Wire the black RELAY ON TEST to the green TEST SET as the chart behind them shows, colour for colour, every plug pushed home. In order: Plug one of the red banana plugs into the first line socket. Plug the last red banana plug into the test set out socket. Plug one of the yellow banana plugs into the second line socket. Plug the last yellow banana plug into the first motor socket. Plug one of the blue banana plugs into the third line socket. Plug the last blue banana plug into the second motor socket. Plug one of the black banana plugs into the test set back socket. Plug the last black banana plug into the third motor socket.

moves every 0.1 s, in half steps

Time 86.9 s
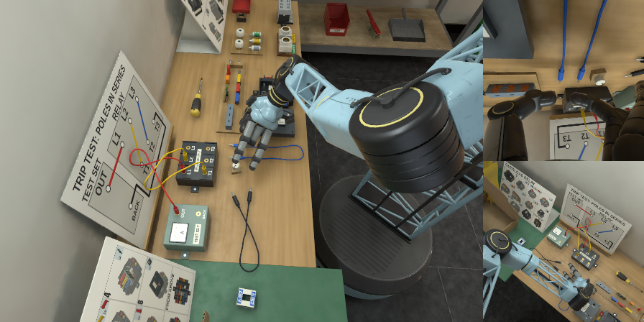C558 R502701400446583489501487401022t500476658i530624656m500522660r470625657e557583311

hold
hold
hold
R500526500
R498550499e490510522
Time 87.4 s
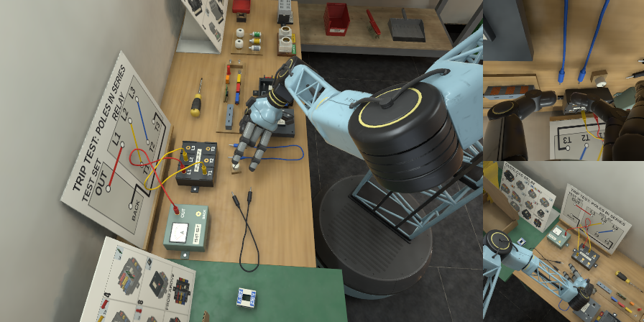C558 R502704400446584489501488401022t500476658i530624656m500522660r470625657e557584311

R498558499e478498533
R496546499e482498530
R501536498e489502521
R503528499e490500518
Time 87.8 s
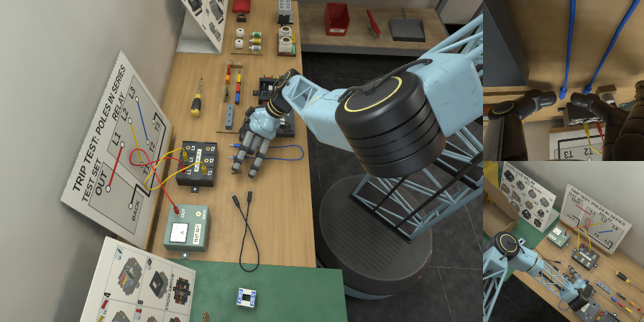C558 R502714400446583489501487401022t500476658i530624656m500522660r470625657e554585317

R500516500e492496512
Re496498505
R500500500
Rt500499501
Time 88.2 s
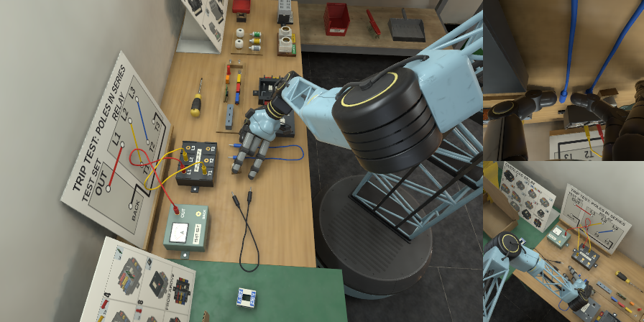C558 R502715400446583489501488401022t500477657i530624656m500522660r470625657e553584319

hold
R500504500
R500506500t500499501
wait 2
R500502500t500502501m500496500
R500500500t500504501m500495500
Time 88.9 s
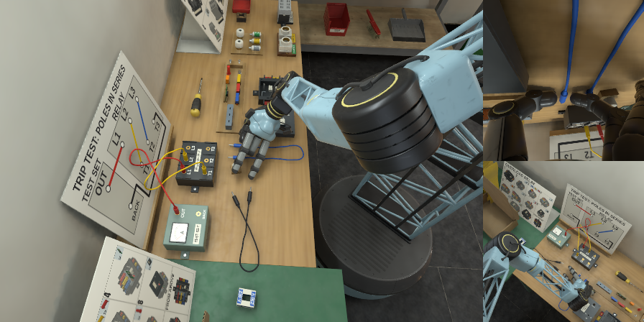C558 R502715400446584489501488401019t500478657i530624656m500520660r470625657e553585319

Rm500495500
Rt500504501m500495500
Rt500503500m500495500
Rt500503500m500495500
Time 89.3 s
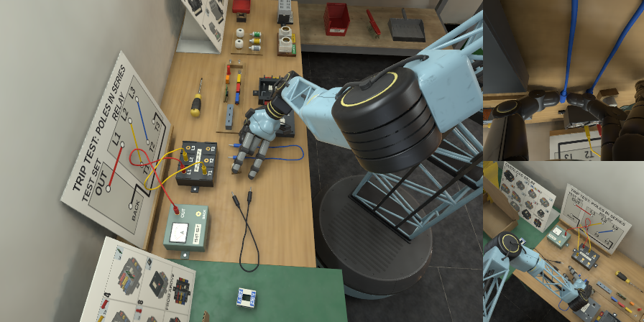C558 R502715400446583489501488401009t500482658i530624656m500514660r470625657e553584319

Rt500503500m500495500
Rt500504500m500495500
Rt500499500m500499500
Rt500501499i500499501m500497498r500498502
